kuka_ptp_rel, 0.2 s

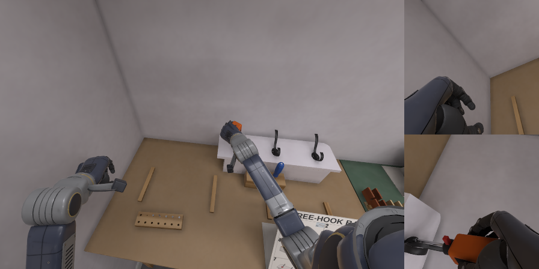R joints 42 24 -52 87 -7 -41 -39, 633 -276 1141, 56 -62 -55, 76 65 2, 36, tips 16 20 124, 22 70 125, 4 71 125, -13 69 122, -28 66 109. L joints 67 15 -68 128 8 -81 10, 459 213 1216, 26 0 -97, -97 0 -26, 13, tips 15 -27 124, 15 -67 126, 6 -43 74, -10 -41 66, -22 -39 60. Torso joints 844. Base. Camera 113 -16 1708, 69 -14 -71, -20 -98 0

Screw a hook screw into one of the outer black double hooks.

R: PTP_REL {A1 0.10, A2 0.25, A3 0.01, A4 0.43, A5 0.41, A6 -0.53, A7 -0.26}
R: GRIP(21.2)
L: PTP_REL {A1 0.05, A2 -0.05, A3 -0.01, A4 0.04, A5 0.00, A6 -0.01, A7 -0.05}
